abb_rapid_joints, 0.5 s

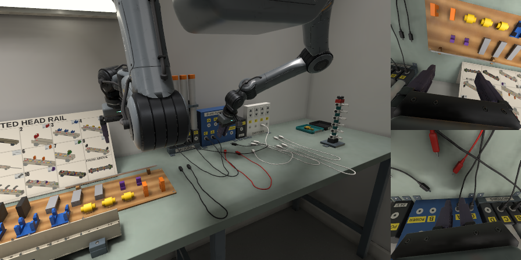R joints 24 47 -70 102 -24 -50 86, 419 -192 86, 43 8 -90, -19 98 0, 20. L joints -26 0 0 131 34 -91 -33, 314 290 203, 25 0 -97, 0 100 -1, 94. Torso joints 619. Base. Camera -411 326 428, 87 -39 -31, -42 -91 -5
T_ROB_R: MoveAbsJ [24.4,47.0,-69.6,102.2,-23.5,-50.0,85.6], vmax, fine, tool0;
T_ROB_R: g_MoveTo 19.7;
T_ROB_L: MoveAbsJ [-26.2,0.3,0.1,131.5,33.6,-91.0,-33.4], vmax, fine, tool0;
T_ROB_L: g_MoveTo 94.0;
Set_torso [618.6];
Set_base [0.0,0.0,0.0];

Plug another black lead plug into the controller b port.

T_ROB_R: MoveAbsJ [22.3,57.9,-70.7,101.0,-18.4,-36.2,78.4], vmax, fine, tool0;
T_ROB_L: MoveAbsJ [-26.2,0.5,0.2,131.5,33.6,-91.1,-33.3], vmax, fine, tool0;
Set_base [0.2,0.0,0.0];
